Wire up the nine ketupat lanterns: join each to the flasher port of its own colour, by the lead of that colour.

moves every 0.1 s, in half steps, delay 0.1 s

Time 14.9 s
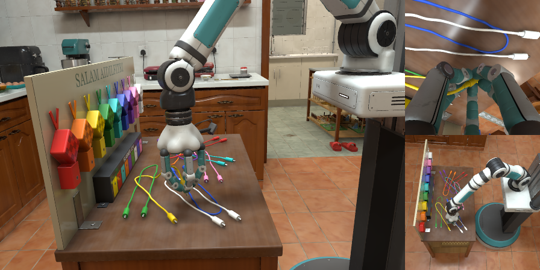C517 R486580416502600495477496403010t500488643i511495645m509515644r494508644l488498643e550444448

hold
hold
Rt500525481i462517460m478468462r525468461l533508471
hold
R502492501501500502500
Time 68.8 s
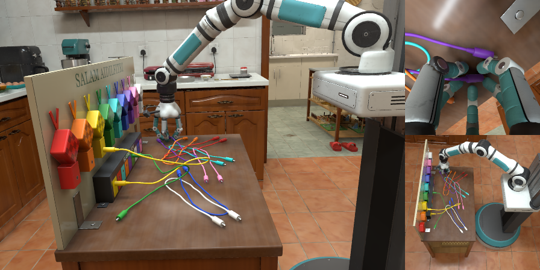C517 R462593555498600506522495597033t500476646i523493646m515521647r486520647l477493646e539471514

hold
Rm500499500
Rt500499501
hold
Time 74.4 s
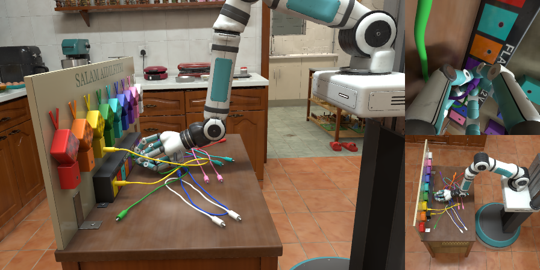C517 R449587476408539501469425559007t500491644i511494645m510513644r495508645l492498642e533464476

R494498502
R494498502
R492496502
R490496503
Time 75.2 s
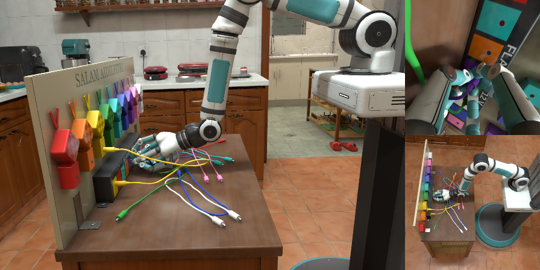C517 R446587477408539501469425559007t500491644i511494645m510513643r495508645l492498642e532465476

hold
hold
R496498501i462515460m478471468r524466459l534510465
R500498500t500519485i470513473m482477478r518474472l526508477
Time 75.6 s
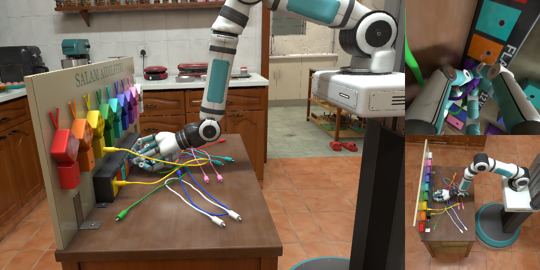C517 R445587477408539501469425559007t500491644i511494645m510512643r495508645l492498642e532465476

R502498499t500502497i491506492m493491494r505492492l505501495
R502498499499498502500t500489503i508500501m502504503r494508501l489496504
R506496500499498504500t500487503i510500501m503505503r492510502l486495504
R511496501500500506500t500489503i511500502m504506504r492511503l486495505
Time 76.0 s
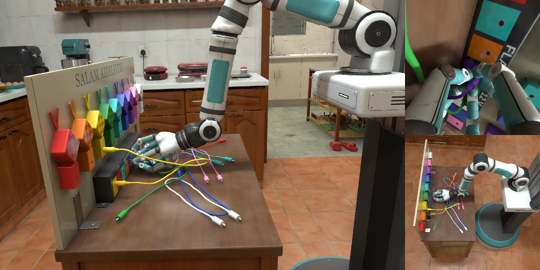C517 R445587477408538501470425559011t500488644i513493645m510513644r493509644l490497643e532466476

R515496500500500508500t500495501i507499501m503504502r495506501l489496503
R516496499500500508500i502499501m501501501r499502501l491497503
Ri499500500r501499500
Rr501499500
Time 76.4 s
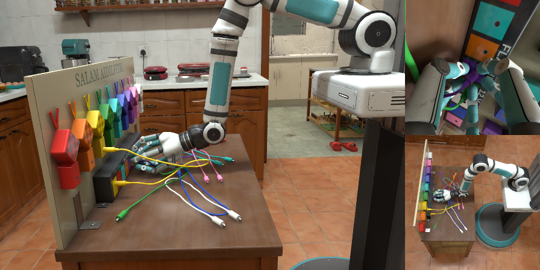C517 R447586476406533501474423559029t500478647i522493646m514518647r486519647l478494647e532466476

Rl496497501
Rl497497501
Rl498497501
hold
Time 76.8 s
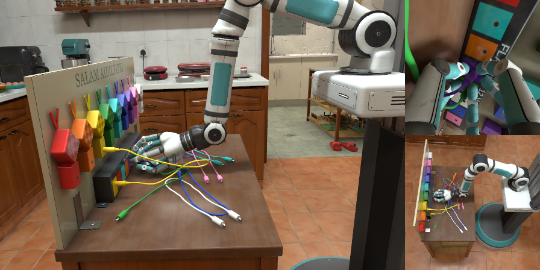C517 R448586476405533501474423559028t500478646i521493646m513518647r487518647l477493647e532467476

Rm499499499l500498500
Rt500504500i496501500m497496499r503496500l505501499
R505500503t500505500m496495500l506502499
R503498503t500505500i496501500r503496500l506502500
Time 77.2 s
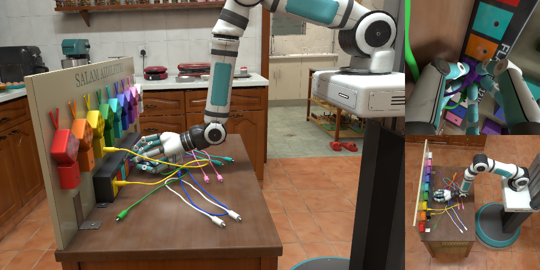C517 R448586476405533501474423559026t500478646i520494646m513517647r487517647l479493647e532467476

Rt500505500i495501500m497496500r503495500l505501500
R500498500t500505500i495501500m496495500r503495500l505501500
R500498500t500505500i495502500r503495500l506502500
Rt500499500i495502500m496495500r504495500l501500500
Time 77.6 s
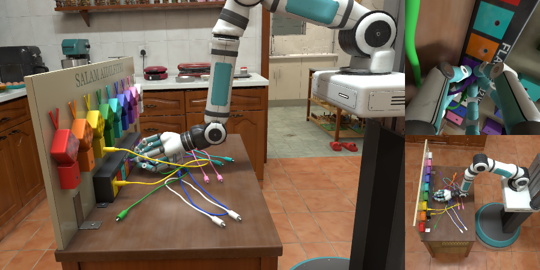C517 R448586476406533501474423559014t500484647i515495647m509512647r491512647l484495647e532467476

R499496502i495502500m499499499r501499499l500500499
Ri495502500
Rt500511495i487505492m491488491r510488491l516505492
R500500500t500523486i473509477m482475477r519475477l531510478
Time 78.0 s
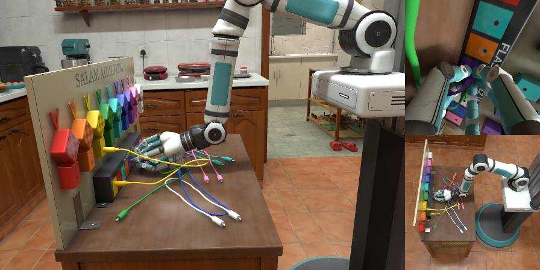C517 R448586476406533501474423559012t500483647i511496648m507510647r492510647l484495647e532467476

Rt500527482i468511469m479470470r523470470l537512470
Rt500527481i466511468m478470469r523469468l537511468
R504500501t500530477i463512463m476468462r525466461l541512462
R508500500t500532473i461513457m474465456r526464455l543513456
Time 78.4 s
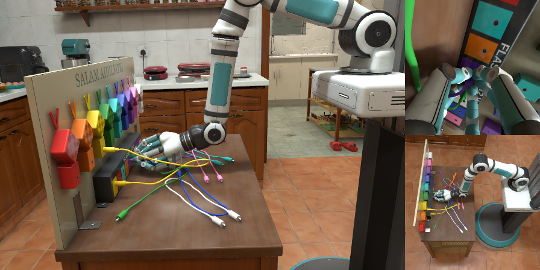C517 R447586476405532501474423559006t500487646i509497646m506507646r493508646l487497647e532467476

R513500500i460513457r527464455l544513455
R515500500
R509500501t500532474i461513458m475466457r526465456l543512456
Rt500527480i466512467m478470466r523469465l538511466
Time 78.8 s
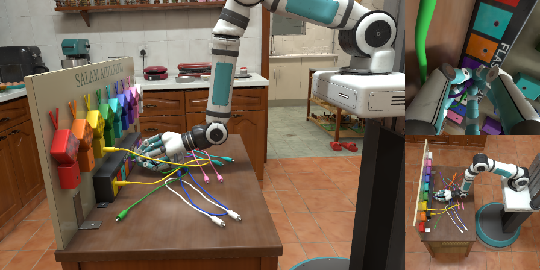C517 R449586476405533501474423559005t500487646i509497646m505507645r494508646l487497646e532466476

Rt500524484i470510473m480473473r521472472l535510472
hold
Rm480473472
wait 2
R503498503
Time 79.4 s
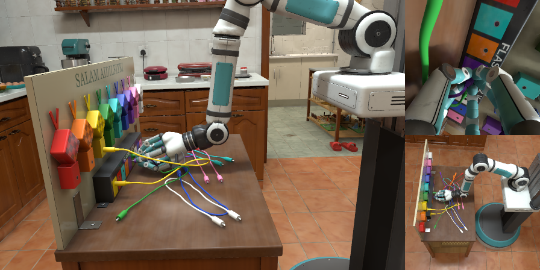C517 R449586476406533501474423559005t500487646i509496646m506507646r493508646l487497647e532466476

hold
hold
hold
R501496502498498501500
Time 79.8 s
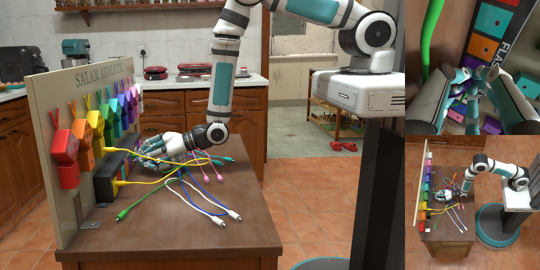C517 R449586476406533501474423559005t500487646i509497646m506507646r493508646l487497647e532466476

R500492500
R498494501500498500500
R496496501501498502500
R494498502
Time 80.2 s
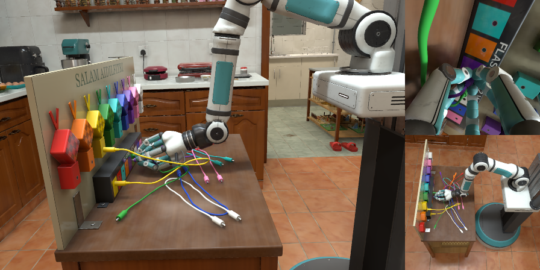C517 R449585476405533499473424559005t500487646i509497646m506507646r494508646l487497647e532466477

R494498502
R492498500
R490498501t500526480i467511469m478471468r523469467l538511467
R489498499t500529477i464512463m476468462r525467461l541512461
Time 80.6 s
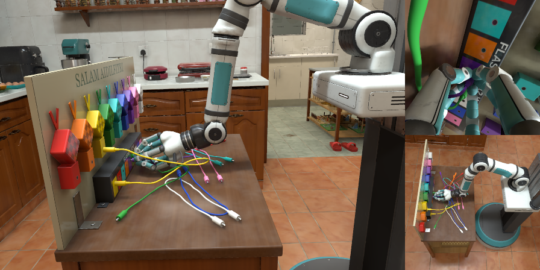C517 R447585476405532499474424559005t500487646i509496646m506507646r493508646l487497647e532466477

R485498500t500532474i461513458m474466457r526464456l544512456
Rt500532473i461513457m474465455r527464454l544512455
Rm475466456r526464455
Rm475466456
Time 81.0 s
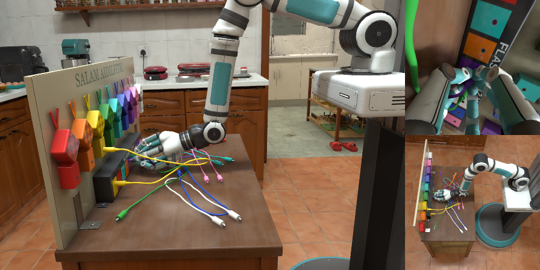C517 R447585476405532499474424559004t500487646i508497645m505506645r494508646l487497647e532467477

hold
hold
R487498500
R483498499
R481498500
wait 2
R477498501
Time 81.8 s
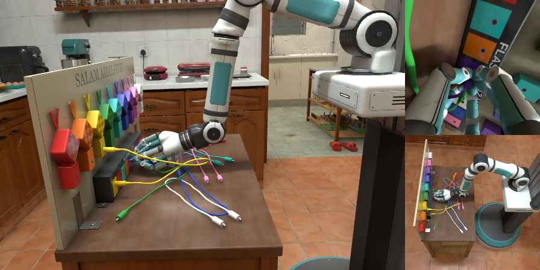C517 R447585476405532499473424559004t500487645i508496645m505506645r493508646l486497647e532467477

R471498501
R466498500
R465500500
hold
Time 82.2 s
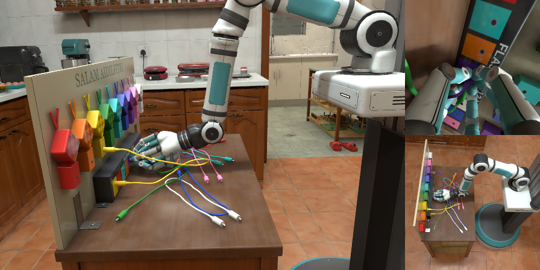C517 R445585476405533499473424559004t500487646i508496645m505506645r493507646l486497647e531467477

hold
R484498501t500532474i462514459m475467458r527466457l544512456
R498498501t500524483i471511473m481476473r521474471l534510470
R504496501t500505495i494503493m496496493r506494492l512503491
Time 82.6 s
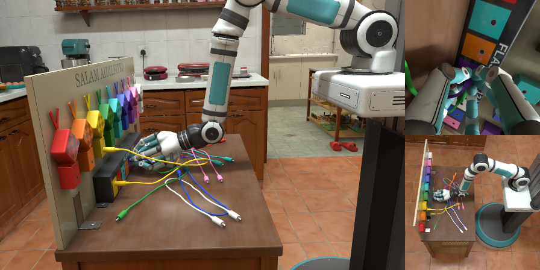C517 R445585476405532499474424559004t500487646i508496645m505506645r493507646l486497647e531467477

R507494502500498500500t500491500i513497501m508512501r494510500l493496499
R507494502t500489501i515496502m510515502r492513501l490495500
Rt500488502i516496503m510515503r491514502l489495500
Rt500494501i508498502m505508502r495507502l491496501
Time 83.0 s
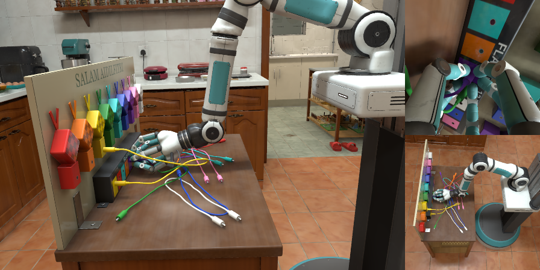C517 R446585476405532499473424559025t500478646i519494646m512516645r488516645l481494646e532466477

Rt500499501m501502501r499502501l493497501
Rt500501500i499500500
Rr501499500
R509498501t500501500
R515494502499500498500
